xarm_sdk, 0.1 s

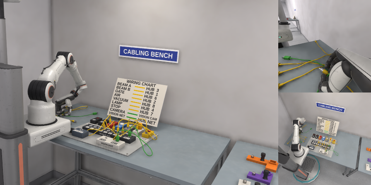R 467 259 0, -40 -31 -86, -63 78 1, 12, tips 24 43 154, 25 90 156, 9 62 105, -14 57 94, -30 55 85. Base. Camera -961 -1194 671, 85 47 -22, 50 -87 6
arm.set_servo_cartesian([466.9, 259.3, 0.4, 179.1, -30.6, -140.7])
arm.set_gripper_position(75)
arm.move_thumb(24.1, 42.8, 154.4)
arm.move_index(24.6, 90.4, 156.2)
arm.move_middle(8.9, 61.9, 105.3)
arm.move_ring(-14.0, 57.3, 93.6)
arm.move_little(-30.4, 55.3, 84.9)
base.move(0.0, 0.0, 0.0)

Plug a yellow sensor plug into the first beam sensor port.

arm.set_servo_cartesian([465.7, 260.4, -4.9, 179.6, -31.0, -141.2])
arm.set_gripper_position(113)
arm.move_thumb(23.2, 42.1, 154.7)
arm.move_index(21.6, 100.4, 161.1)
arm.move_middle(8.7, 62.3, 105.0)
arm.move_ring(-14.0, 57.5, 93.4)
arm.move_little(-30.1, 55.3, 84.9)
